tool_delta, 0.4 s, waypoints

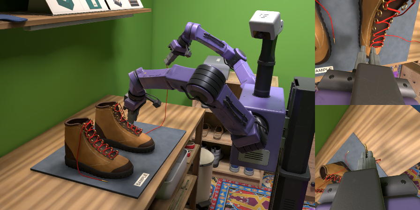R 64 334 1604, -53 80 28, 74 29 60, 3. L -87 495 1208, -15 91 38, 50 -26 82, 12. Base. Camera 671, 1 34 94, 100 -4 0

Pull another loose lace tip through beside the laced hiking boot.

R429430570500481433497 L518481517461484412500 B500500499
